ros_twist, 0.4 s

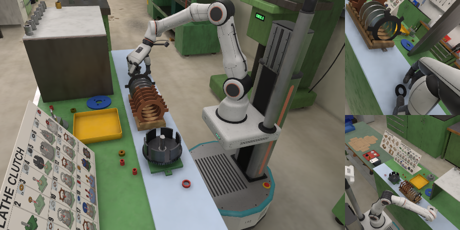R 487 -345 841, 0 0 -100, 88 47 0, 24, tips 23 34 155, 24 99 156, 9 62 106, -14 57 94, -30 56 84. Base. Camera 718 904 1498, -27 -76 -59, -95 31 4

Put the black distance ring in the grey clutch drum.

twist: {linear: {x: -0.001, y: 0.000, z: -0.021}, angular: {x: 0.00, y: 0.00, z: 0.00}}
gripper: {position: 0.024}
thumb: {thumb_x: 0.000, thumb_y: 0.000, thumb_z: 0.000}
index: {index_x: 0.000, index_y: 0.000, index_z: 0.000}
middle: {middle_x: 0.000, middle_y: 0.000, middle_z: 0.000}
ring: {ring_x: 0.000, ring_y: 0.000, ring_z: 0.000}
little: {little_x: 0.000, little_y: 0.000, little_z: 0.000}
cmd_vel: {linear: {x: 0.000, y: 0.000}, angular: {z: 0.000}}
